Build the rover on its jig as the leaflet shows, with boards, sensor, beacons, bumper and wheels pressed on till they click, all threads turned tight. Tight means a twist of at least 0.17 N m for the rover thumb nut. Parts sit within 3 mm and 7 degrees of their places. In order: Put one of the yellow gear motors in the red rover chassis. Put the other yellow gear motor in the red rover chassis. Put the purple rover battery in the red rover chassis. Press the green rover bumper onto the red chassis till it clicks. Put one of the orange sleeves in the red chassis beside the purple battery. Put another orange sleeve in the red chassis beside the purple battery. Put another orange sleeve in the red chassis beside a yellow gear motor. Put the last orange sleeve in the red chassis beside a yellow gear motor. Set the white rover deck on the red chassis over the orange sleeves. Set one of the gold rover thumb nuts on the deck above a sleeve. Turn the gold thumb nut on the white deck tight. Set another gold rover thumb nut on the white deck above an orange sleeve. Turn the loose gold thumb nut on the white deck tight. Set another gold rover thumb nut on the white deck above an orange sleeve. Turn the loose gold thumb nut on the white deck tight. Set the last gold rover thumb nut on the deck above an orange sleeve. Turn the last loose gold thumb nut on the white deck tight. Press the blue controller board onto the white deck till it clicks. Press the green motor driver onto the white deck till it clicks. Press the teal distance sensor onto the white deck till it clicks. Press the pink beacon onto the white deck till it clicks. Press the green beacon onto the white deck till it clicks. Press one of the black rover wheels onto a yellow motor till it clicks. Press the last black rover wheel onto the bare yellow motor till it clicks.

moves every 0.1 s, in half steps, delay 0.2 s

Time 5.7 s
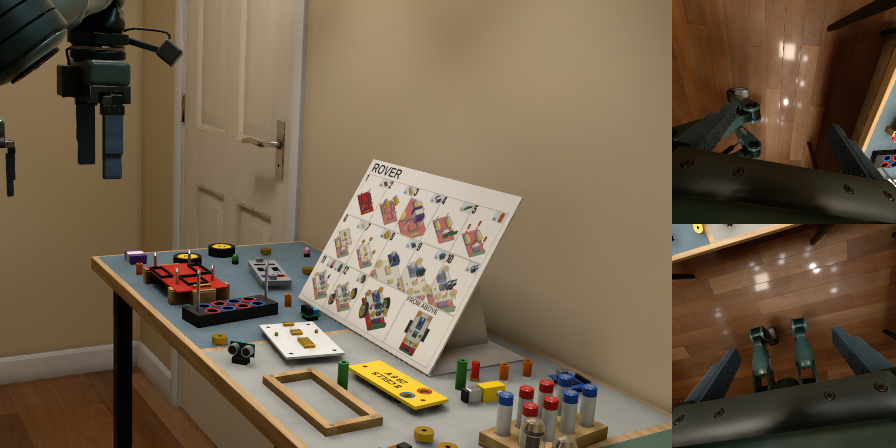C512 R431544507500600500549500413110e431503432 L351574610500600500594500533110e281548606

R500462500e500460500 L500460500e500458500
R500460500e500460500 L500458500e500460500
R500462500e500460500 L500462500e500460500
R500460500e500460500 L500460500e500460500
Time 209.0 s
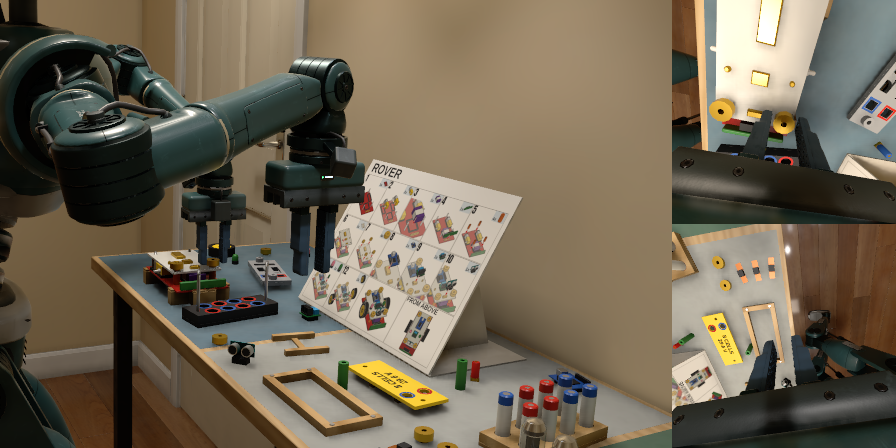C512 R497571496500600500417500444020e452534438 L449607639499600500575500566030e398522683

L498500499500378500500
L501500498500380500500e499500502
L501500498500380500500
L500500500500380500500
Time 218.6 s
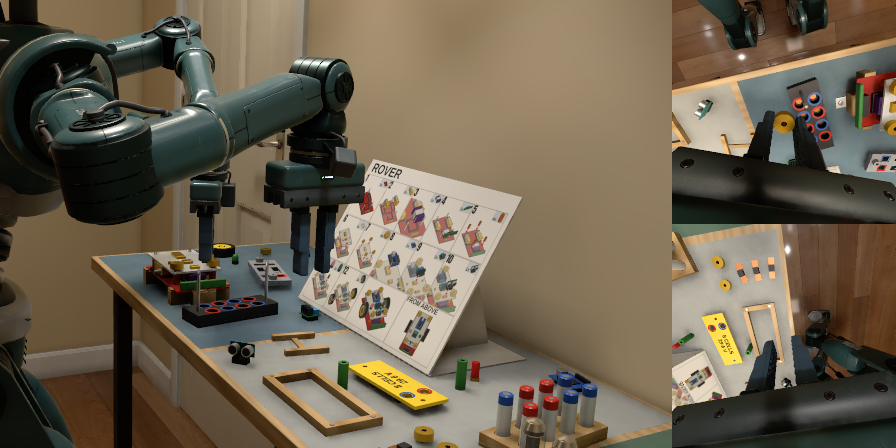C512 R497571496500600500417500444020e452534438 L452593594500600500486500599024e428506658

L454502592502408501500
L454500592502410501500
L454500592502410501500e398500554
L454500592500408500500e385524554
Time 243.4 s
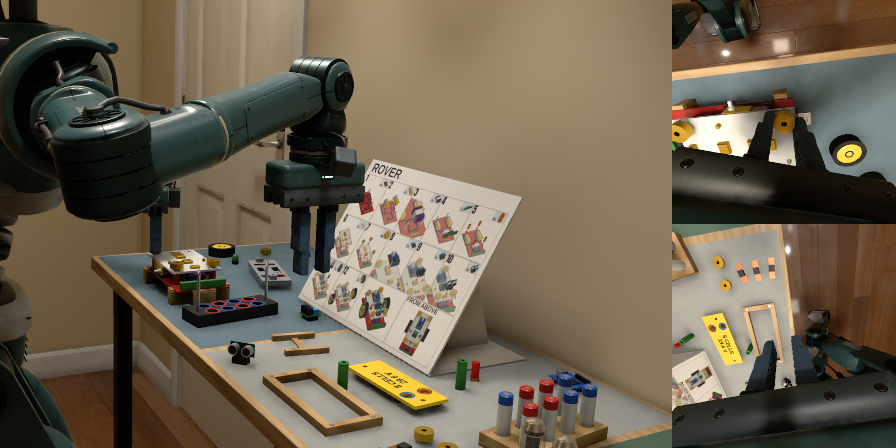C512 R497571495500600500417500444020e451533438 L419607658499600500495500600024e355528687

L500500500500622500500e502496501
L499500502500620500500
L499502502500622500500
Re502500501 L500502503500622500500e500494500
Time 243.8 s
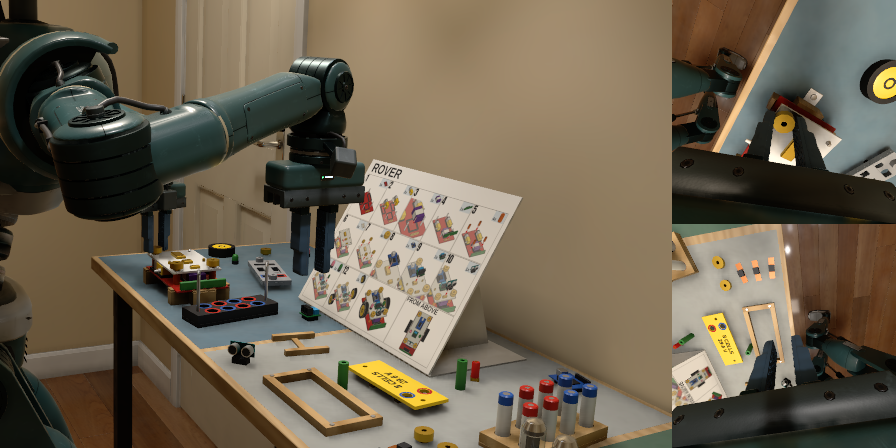C512 R497571495500600500417500444020e451533438 L419607658499600500575501566024e355528687

L500502503500620500500
L502502501500620500500
L502502501498622499500
L502502501498622499500
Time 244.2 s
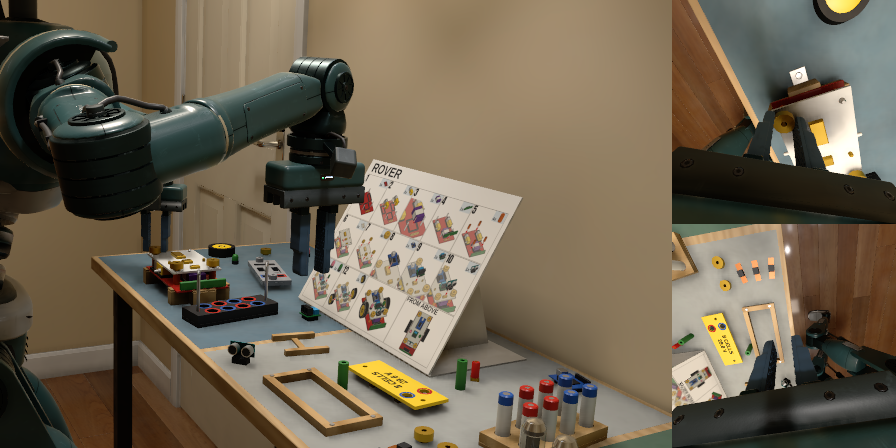C512 R497571495500600500417500444020e451533438 L419607658499600500598501482024e355527687

Re501500498 L502502501500620497500e500492500
L502502501500620497500
L502502501501622498500
L498500499499460502500
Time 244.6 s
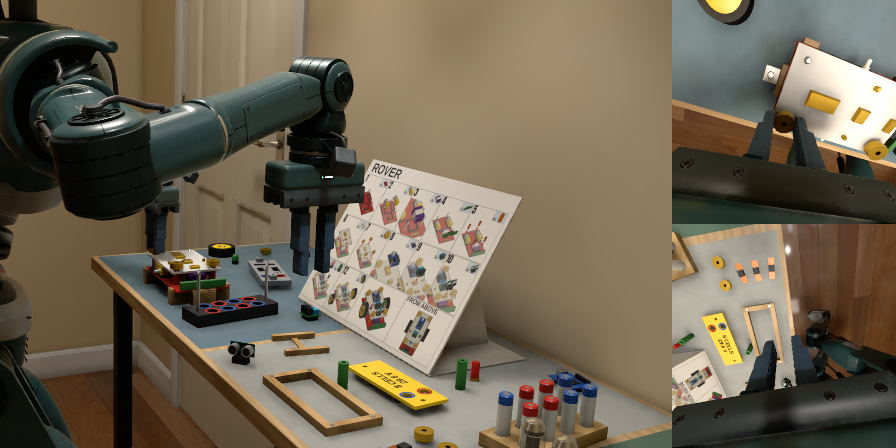C512 R497571495500600500417500444020e451533438 L419607658499600500548500412024e355527687

hold
L499500502
hold
hold
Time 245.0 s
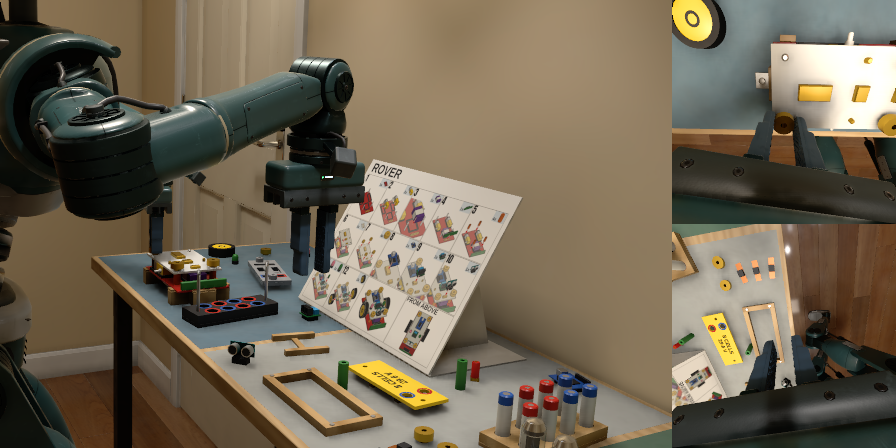C512 R497571495500600500417500444020e451533438 L419607658500600499538500408023e355527687

L499500502500516500500
L499500502500530500500
L500500500500524500500
hold
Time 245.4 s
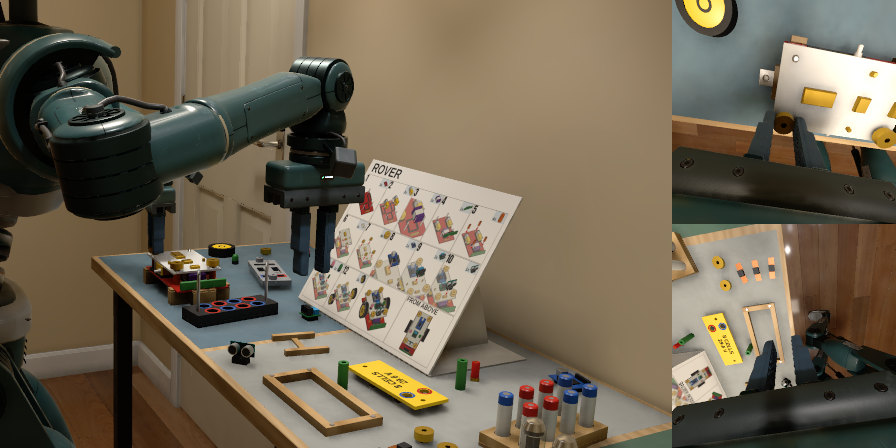C512 R497571495500600500417500444020e451533438 L419607658499600499541500409023e355527687

hold
L499500502500502500510
L499498502500500500509
L500486500500498500500
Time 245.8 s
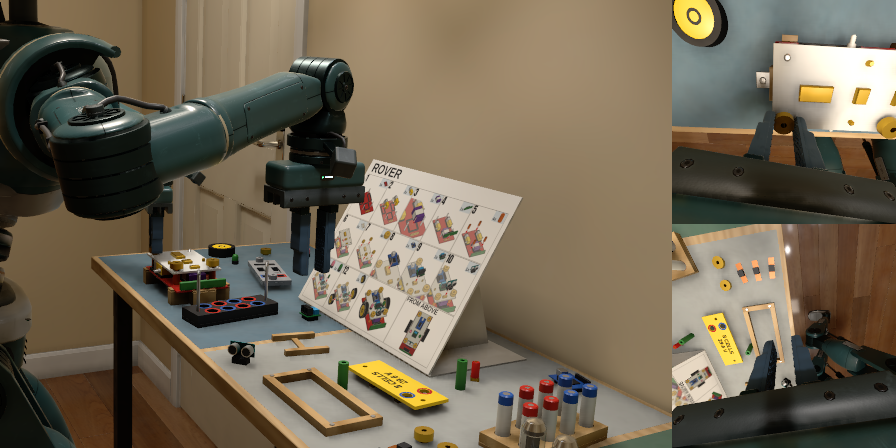C512 R497571496500600500417500444020e451533438 L419607658499600499532500405023e355527687

L501474498
L500470500
L500474500
L500486500
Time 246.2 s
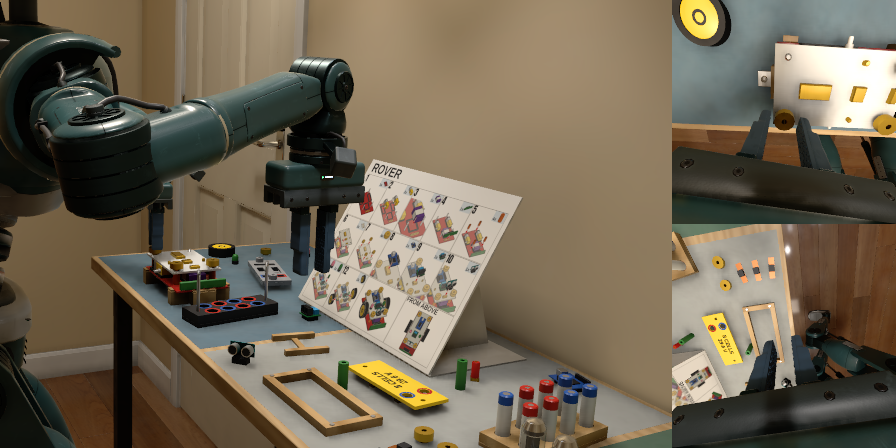C512 R497571496500600500417500444020e451533438 L419604658499600499532500405032e354527687

hold
L500500500
hold
L500496503500498500510
L503478513500488500500
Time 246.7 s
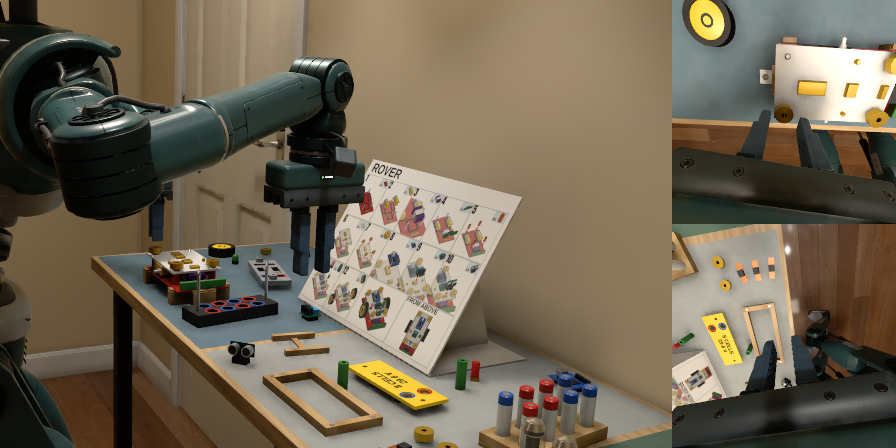C512 R497571496500600500417500444020e451533438 L419601658499600499532500405032e353526687

L507462529500472500500
L514470555500444500500e490490497
L520488578500420500500e500488497
L524500588500410500500e504492501
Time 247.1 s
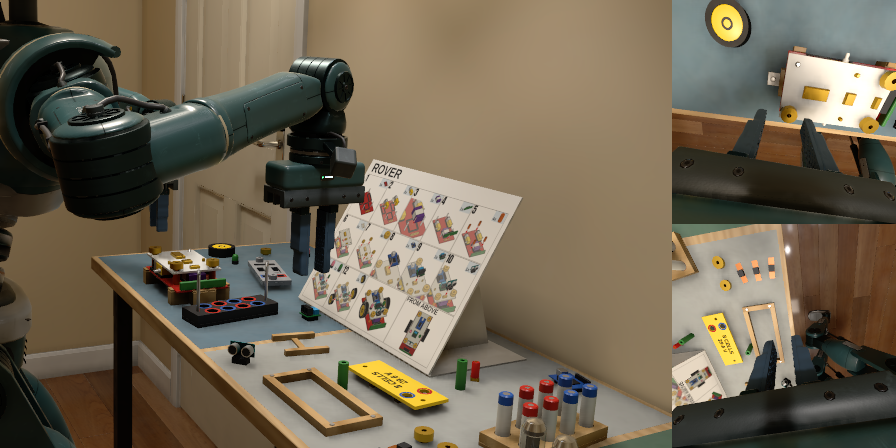C512 R497571495500600500417500444020e451533438 L420596662500600499546500411042e351526686

L525500590500408500500
L524500588500408500500
L522500587500410500500
L518500576502422501500
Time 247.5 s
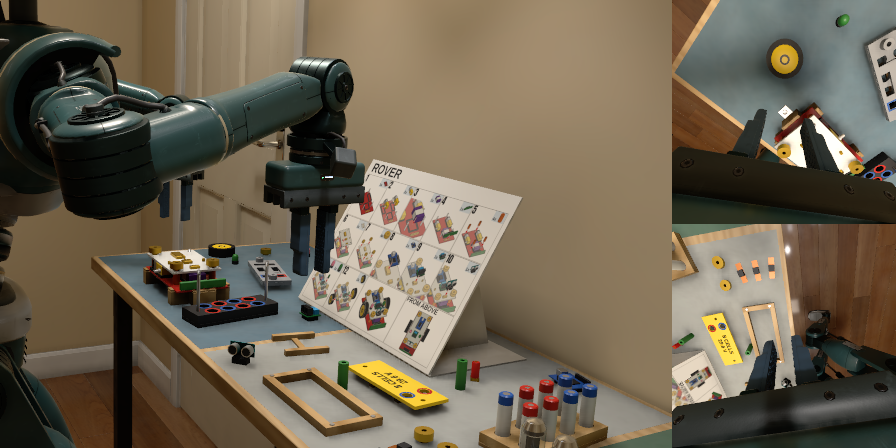C512 R497571495500600500417500444020e451533438 L425595681500600499592500460042e352524686

L515500561503440500500
L509500533501466498500
L503500513
hold
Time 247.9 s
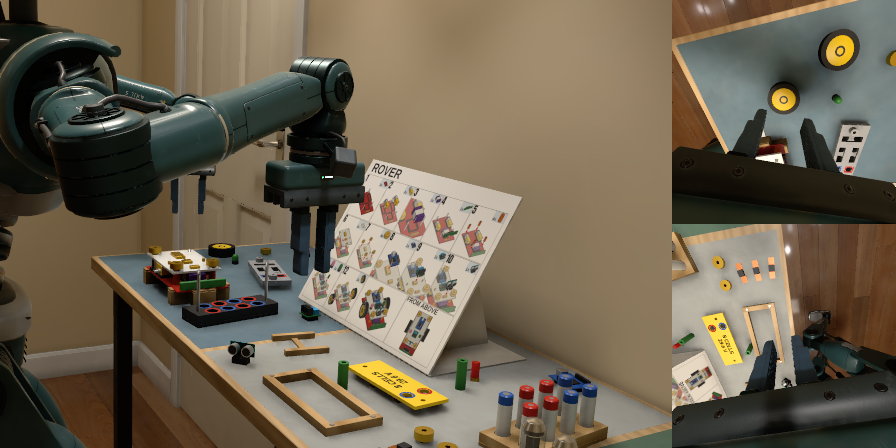C512 R497571496500600500417500444020e451533438 L429595696500600500599500511042e356524687

hold
hold
B504496500
B510489500
B518480500
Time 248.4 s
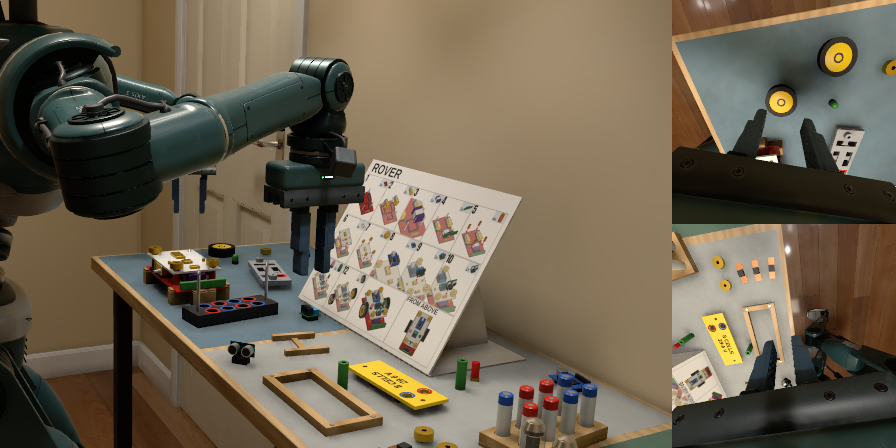C512 R497571496500600500417500444020e451533438 L429595697500600500599500513042e356524687

B524474501
B528470501
B529468501
B528469500
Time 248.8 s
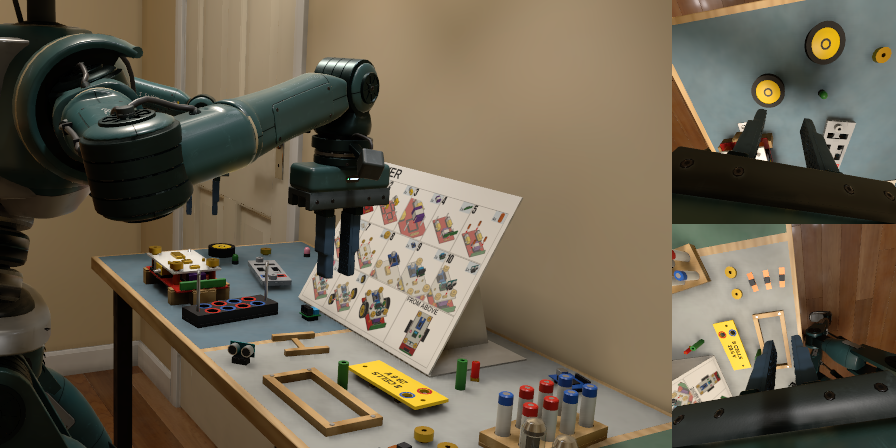C512 R506571492500600500417500444020e461533435 L438595693500600500599500513042e366524684

B526472500
B522477500
B516483501
B508491501
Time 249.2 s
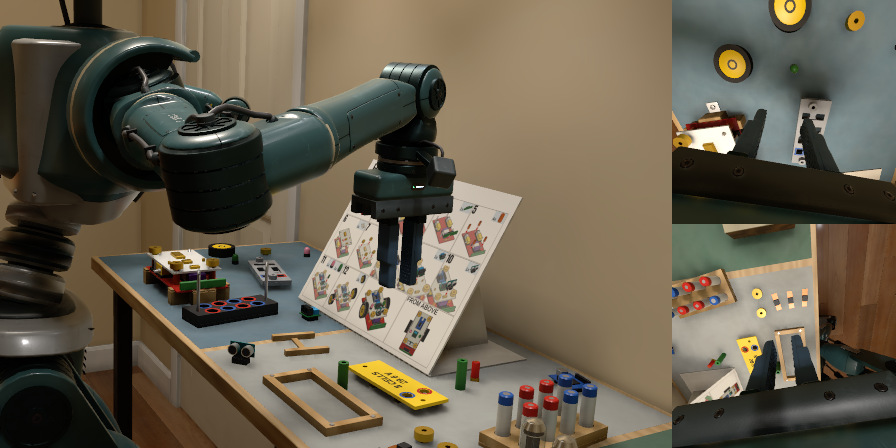C512 R524571486500600500417500444020e478533429 L455595687500600500599500513042e382524678

hold
L497500500
hold
hold
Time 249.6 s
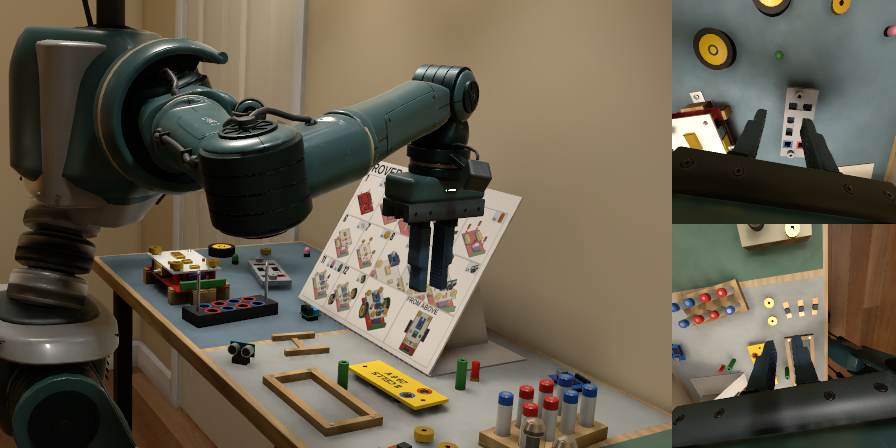C512 R530571485500600500417500444020e485533427 L461595685500600500599500513042e389524676

hold
hold
hold
L505506525500470500500
L509510549500438500500
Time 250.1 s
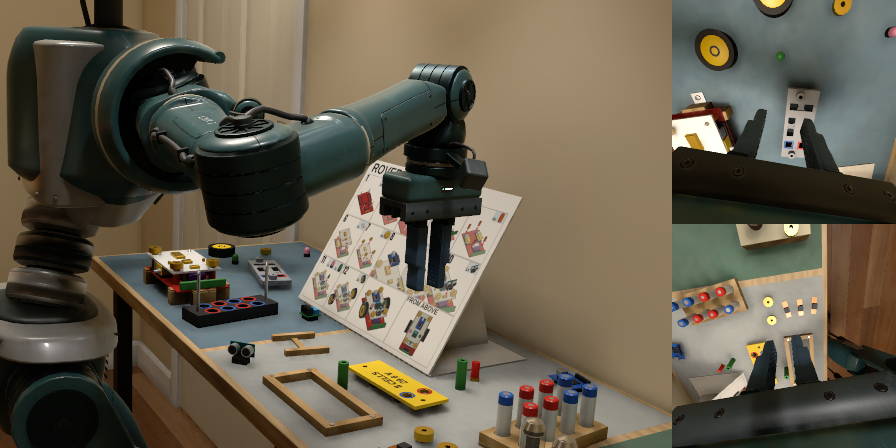C512 R530571485500600500417500444020e484533427 L461595686500600500599500513042e388524676

L512514561500424500500
L514514565500418500500
L513514567500416500500
L513512567500416500500e537498502
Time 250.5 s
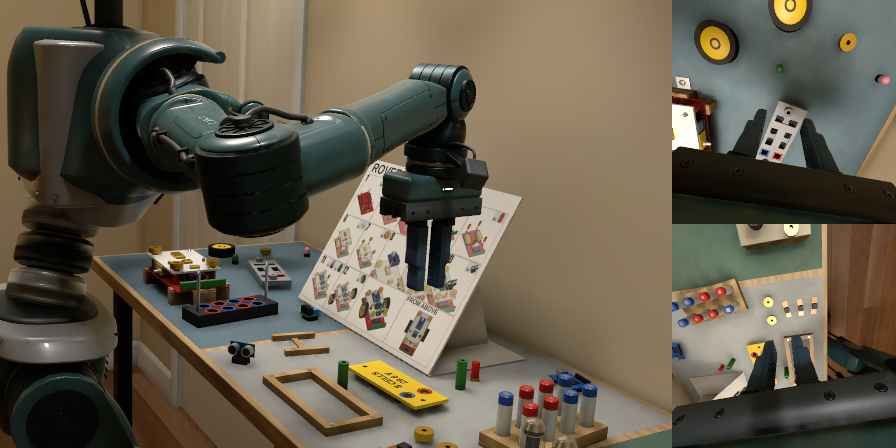C512 R530571485500600500417500444020e484533427 L463598696500600500584500554042e394524677

L513514567500416500500e543498501
L514514568502416501500
L511518563502416501500
L510524557500420500500
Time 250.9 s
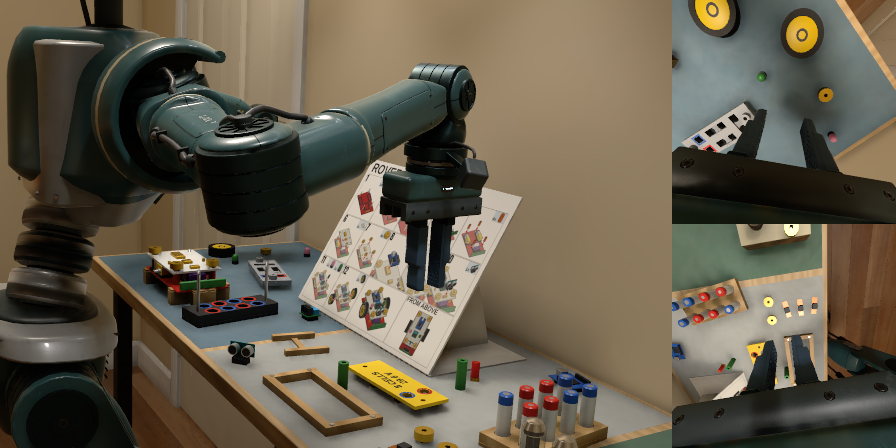C512 R530571485500600500417500444020e484532427 L465600709500600499543501591042e400524677

L509540549501436498500
L508554540503454500500
L504556524502476501500
L501550511
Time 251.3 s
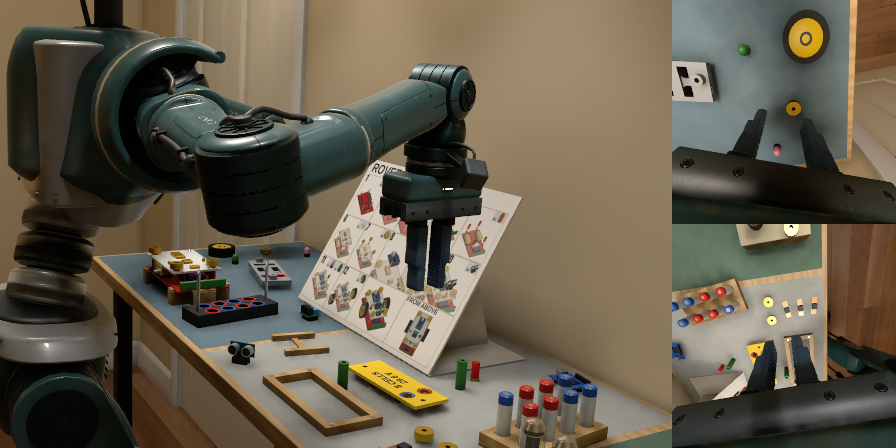C512 R530571485500600500417500444020e484533427 L468606721500600499487501599042e412528677

L499530504
hold
hold
hold
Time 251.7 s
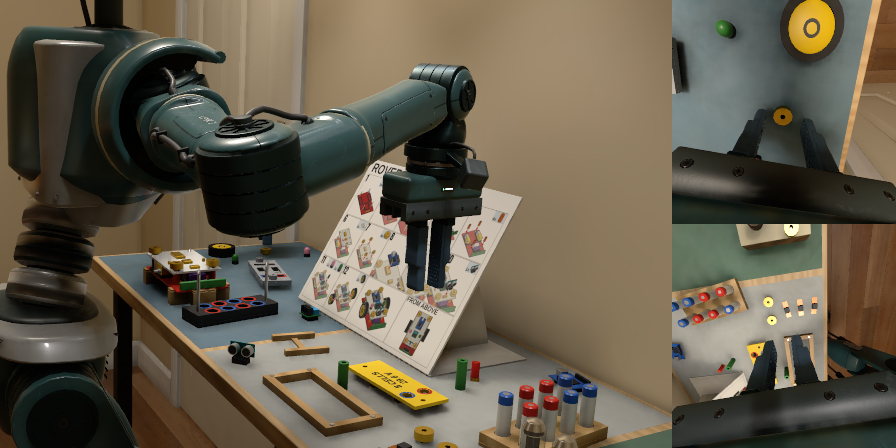C512 R530571485500600500417500444020e484533427 L468616724499600500476500597042e418535675

L500500500
hold
L501506498
L503520500
L504526501
L503524500
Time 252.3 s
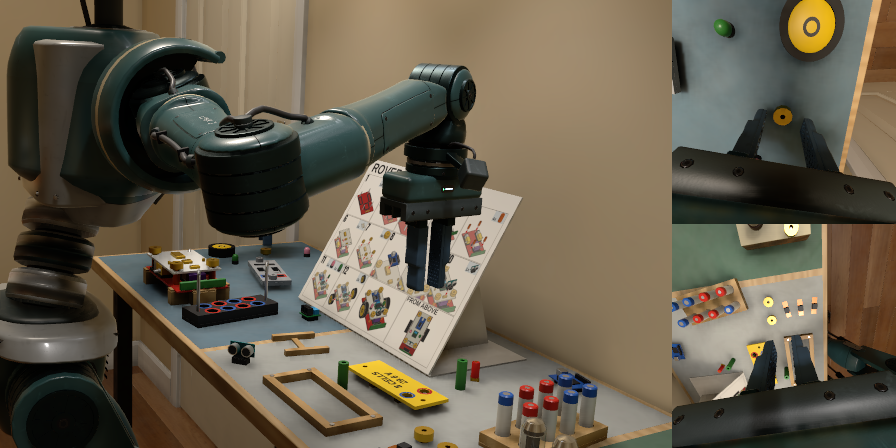C512 R530571485500600500417500444020e484533427 L468616724499600500476500597042e418535675

L502514501501500498460
L500506500500500500460
L500502500500500500461
hold
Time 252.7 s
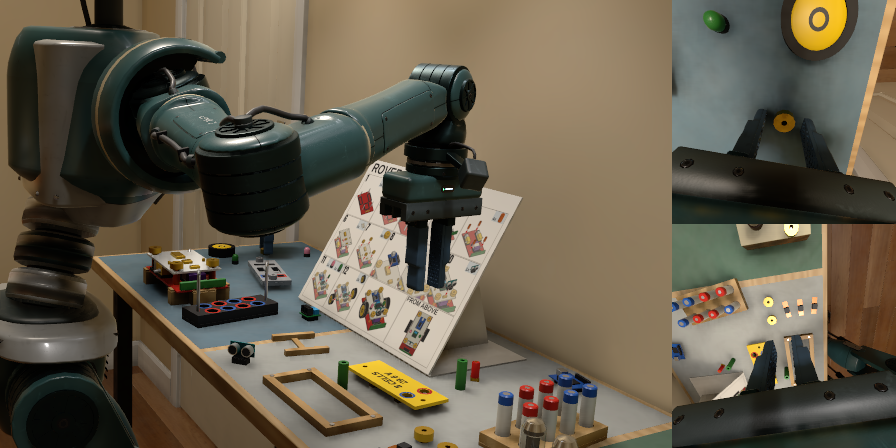C512 R530571485500600500417500444020e484533427 L469621724499600500476500597039e421538674

hold
hold
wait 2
L500472500
L498440499500498500500
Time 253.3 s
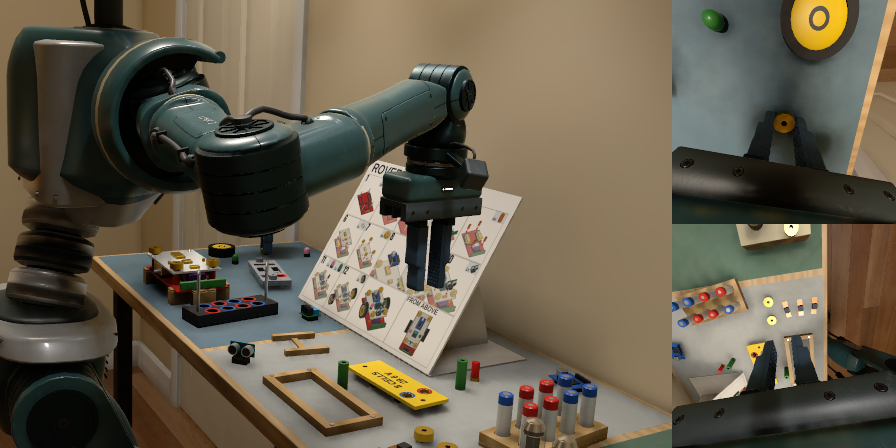C512 R530571485500600500417500444020e484533427 L469621724499600500476500597024e421538674

L494416492500490500500
L486414479498478499500
Re502500501 L477442461498452499500e436454510
L467476445497428500500
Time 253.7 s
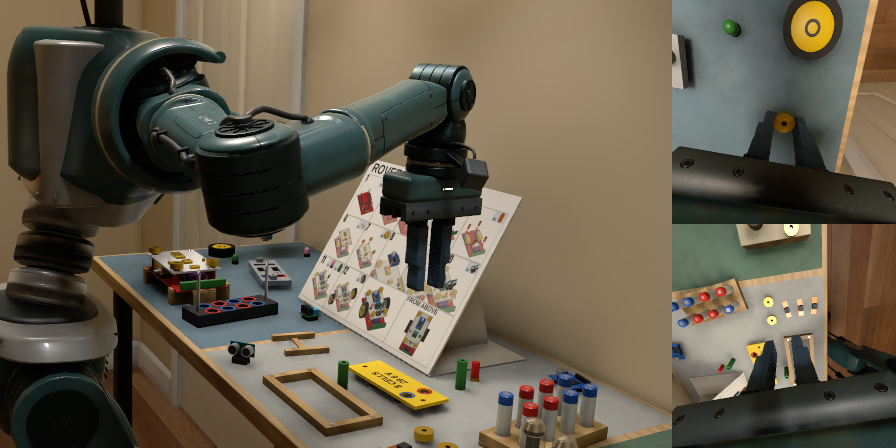C512 R530571485500600500417500444020e484533427 L468610724499600501473499596024e416532676

L461496434497416500500
L460500432500412500500
L461500430500412500500
L461500430497412500500
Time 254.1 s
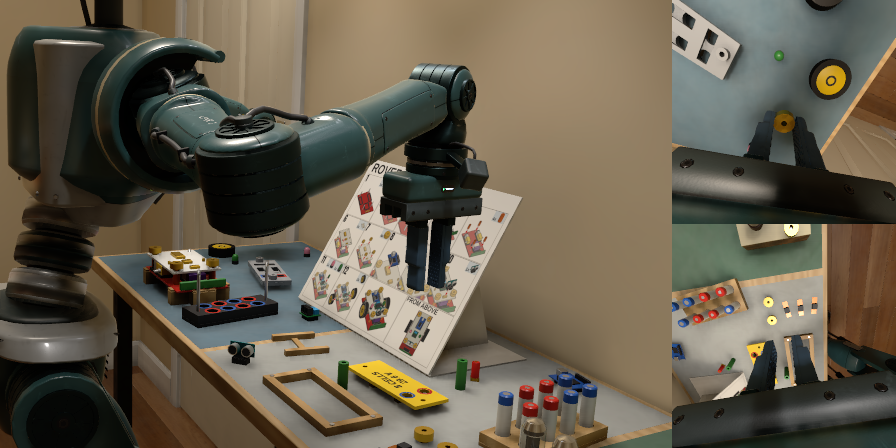C512 R530571485500600500417500444020e484533427 L462603713500600500433500574024e400525677

L460500432497414500500
L460500432497414500500
L460500432497412500500
L460500432500412500500
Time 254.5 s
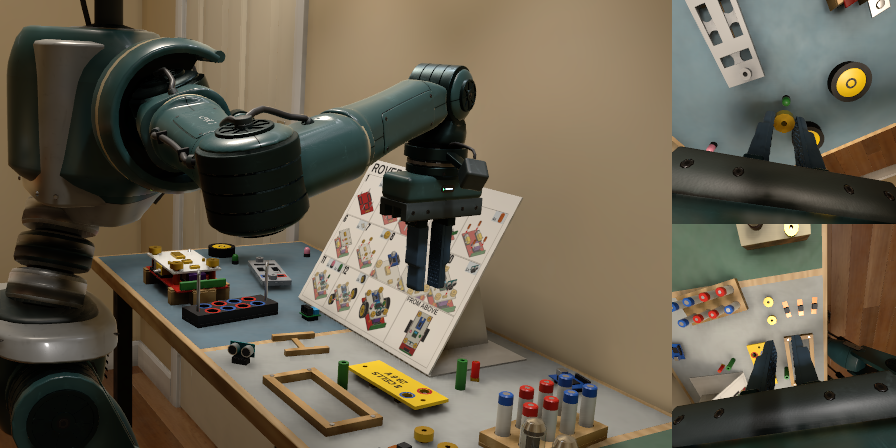C512 R530571485500600500417500444020e484533427 L453603698500600500402500519024e385525676

L460500432499412502500
L459500430497412500500
L459502433497414500500
L461502434499416502500
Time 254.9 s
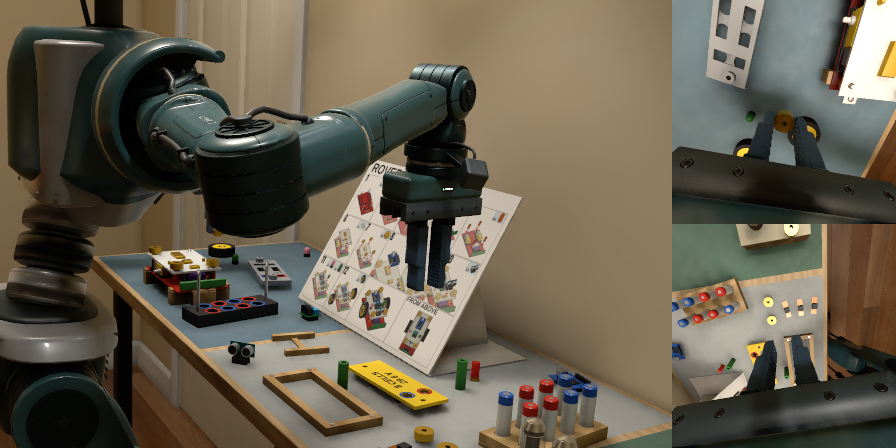C512 R530571485500600500417500444020e484533427 L445603683500600500410500456024e373528672

L465500441499424502500e464512478
L472500452499438502500e470514480
L486500473500464500500
hold
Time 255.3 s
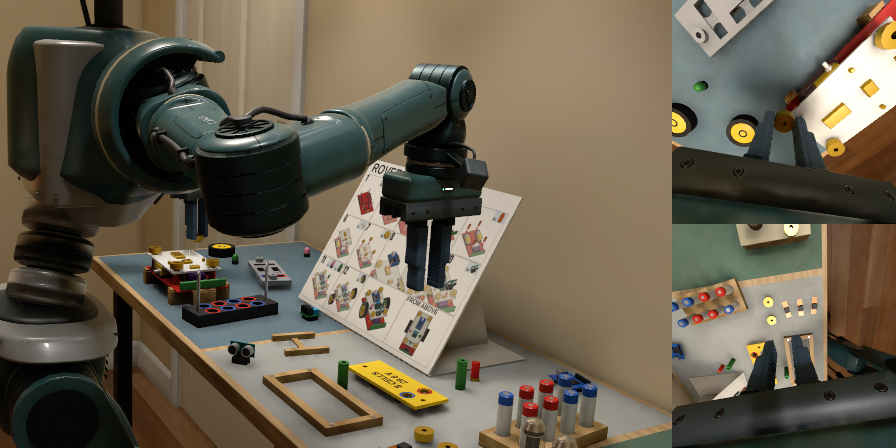C512 R530571485500600500417500444020e484533427 L436603669500600500452500412024e364530667

hold
L500500500
hold
L499508502
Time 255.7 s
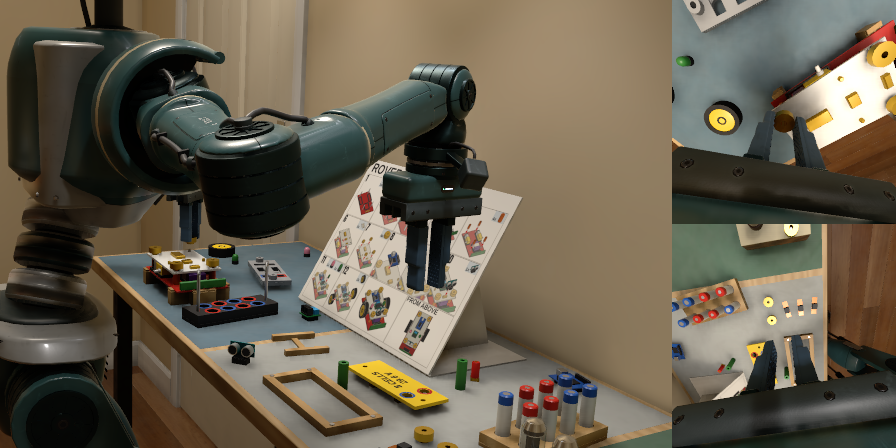C512 R530571485500600500417500444020e484533427 L435603666500600500466500406024e362531666

L497516503
L497514503
L500510500
L501508498
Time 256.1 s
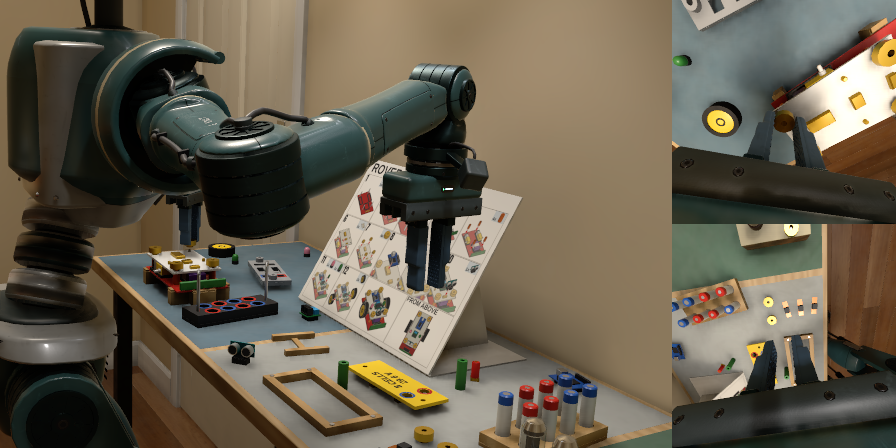C512 R530571485500600500417500444020e484533427 L434605666499600500466500406024e362531666

L500508500
hold
L500506500
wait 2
L500504500498548499500
L500502500498598499500
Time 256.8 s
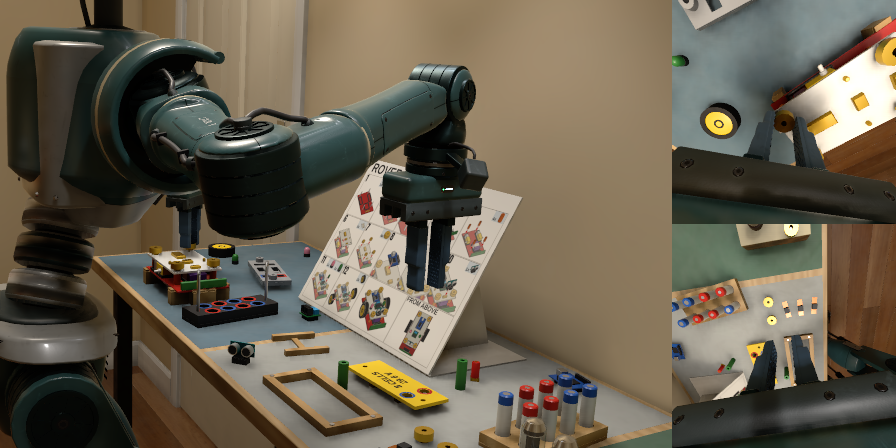C512 R530571485500600500417500444020e484533427 L434606666500600500466500406024e362531666

L501502498500618500500
L501502498500620500500
L500502497500622500500
L498502499500622500500
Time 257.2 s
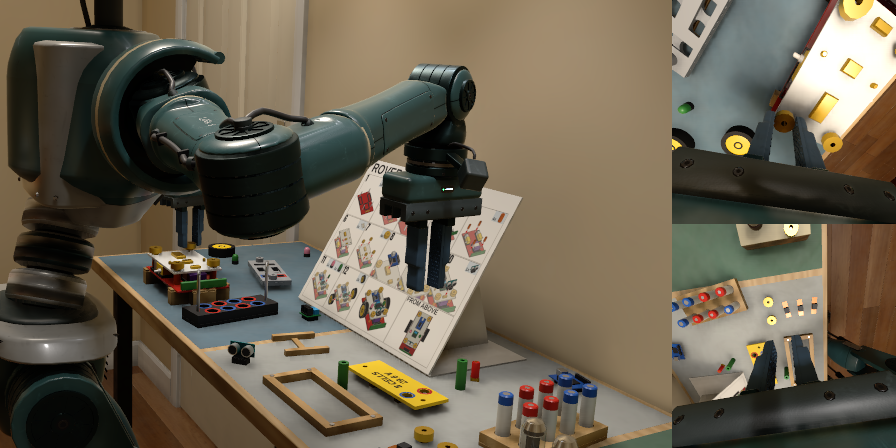C512 R530571485500600500417500444020e484533427 L434606666500600499421499439024e362531666

L498502499500620500500e500504497
L498502499500620500500
L498502499498620499500
L498502499498620499500
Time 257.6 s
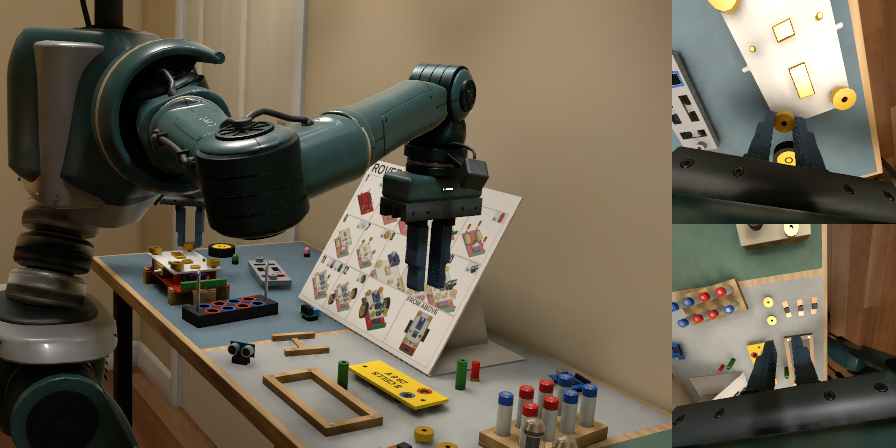C512 R530571485500600500417500444020e484533427 L434606666499600499403499523024e363530667

L500502500500620497500
L500502500500620497500
L498502499500620500500
L498502499500620500500
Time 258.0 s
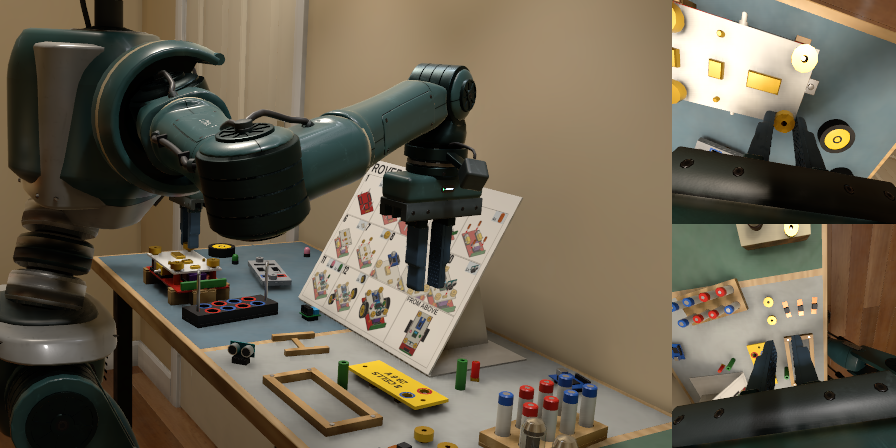C512 R530571485500600500417500444020e485533427 L434606666499600500457500590024e362530667

Re499500502 L500502500500620500500e498506499
L499502502500620500500
L499502502500620500500
L499502502500620500500
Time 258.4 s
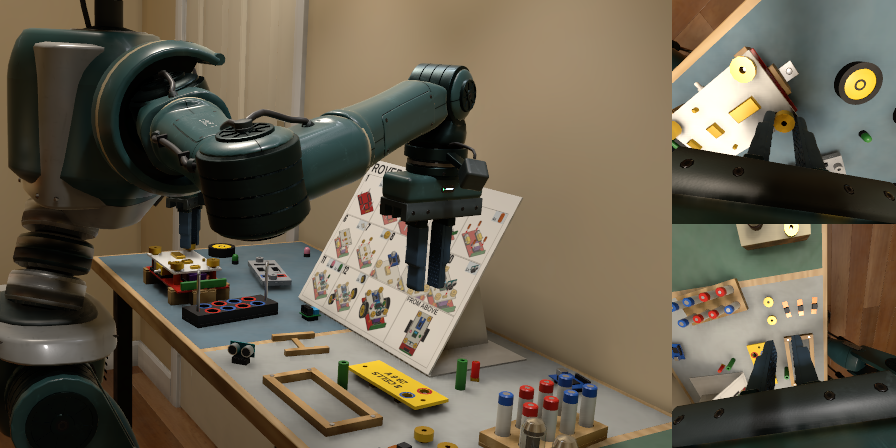C512 R530571485500600500417500444020e485533427 L434606666499600500543501590024e362530667

L500502500500620500500
L500502500500620500500
L502502501498620499500
L502502501498620499500
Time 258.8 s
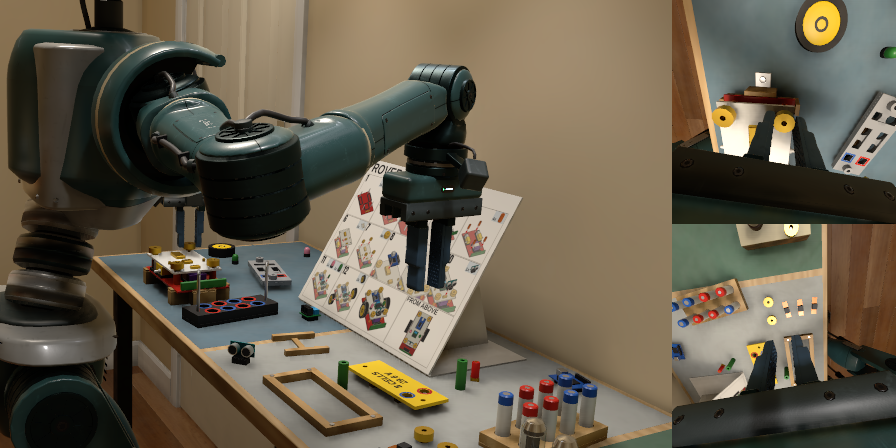C512 R530571485500600500417500444020e485533427 L434606666499600499597501524024e362530667

L502502501500620497500
L502502501500620497500
L502502501500620497500
L502502501500612497500
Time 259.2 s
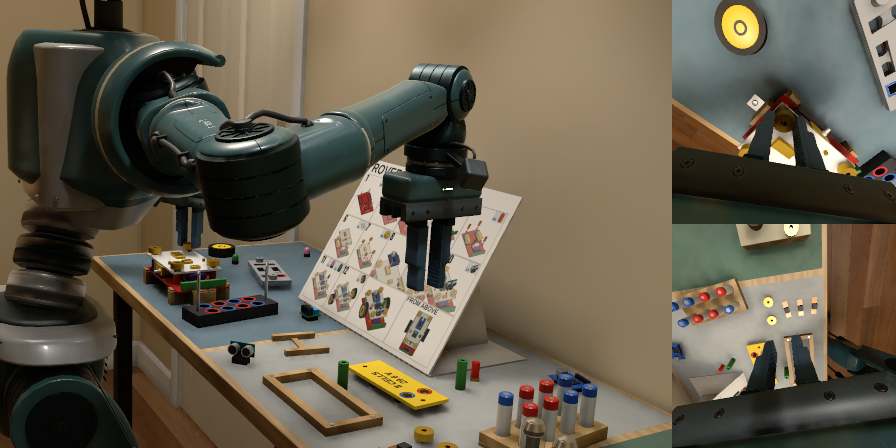C512 R530571485500600500417500444020e485533427 L434606666499600499580500440024e363530667

L502502501500570497500
L502502501500526500500
hold
hold
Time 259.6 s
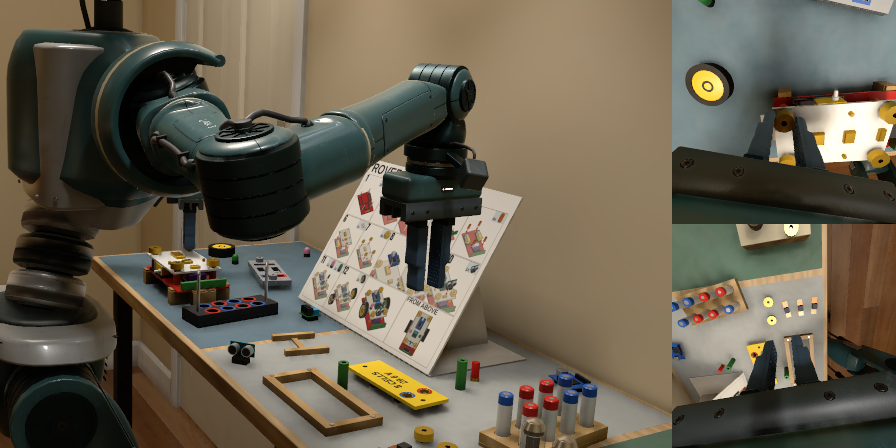C512 R530571485500600500417500444020e485533427 L434606666500600499518499402024e362529667

L500500500500500500500
hold
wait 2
L500502500500448500510
L500502500500398500507
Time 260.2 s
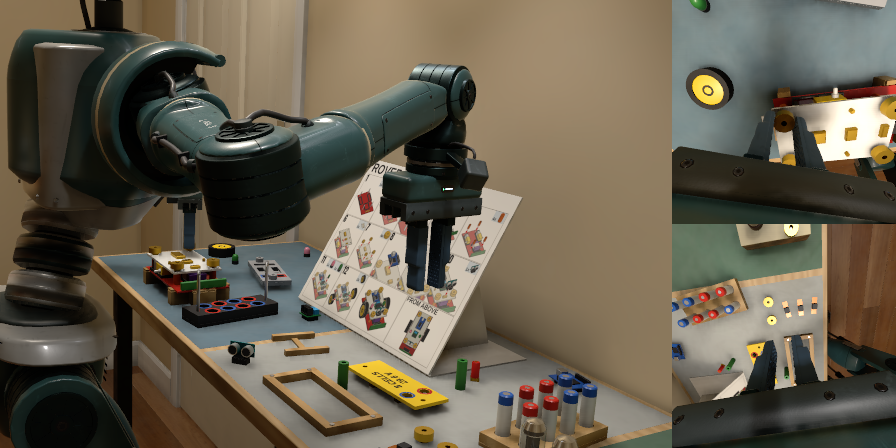C512 R530571485500600500417500444020e485533427 L434606666499600500516500401024e363529667

L502502501500380500500
L502500501500380500500
L500500500500380500500
L500500500500380500500
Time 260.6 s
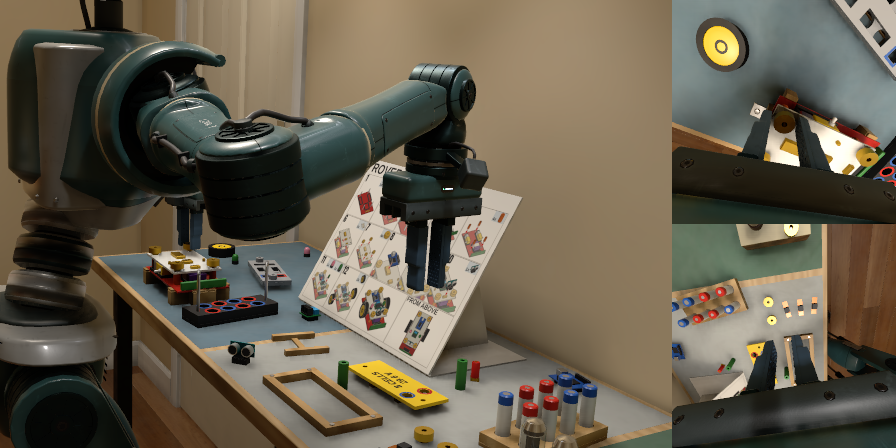C512 R530571485500600500417500444020e485533427 L434607666499600500576500435031e363529667

L500500500500378500500
L500500500500378500500
L500500500500380500500
L500500500500380500500
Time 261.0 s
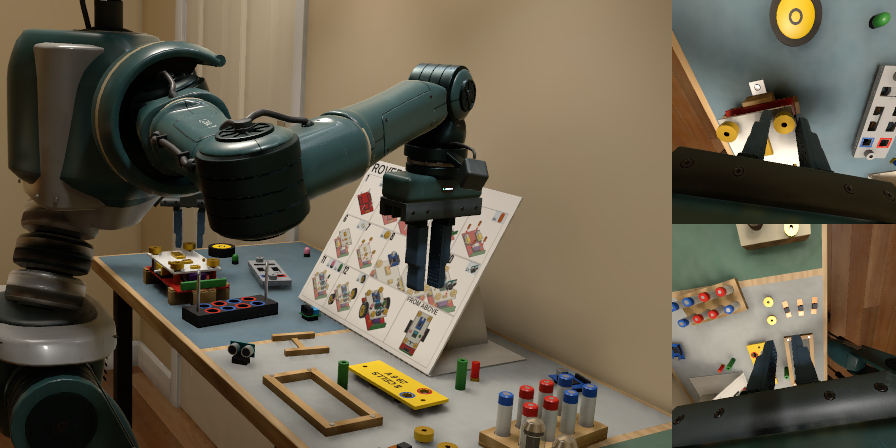C512 R530571485500600500417500444020e485533427 L434607666499600500598501518031e363529667

L500500500498378499500e498504499
L501500498498380499500
L500498500499380502500
L500498500499380502500
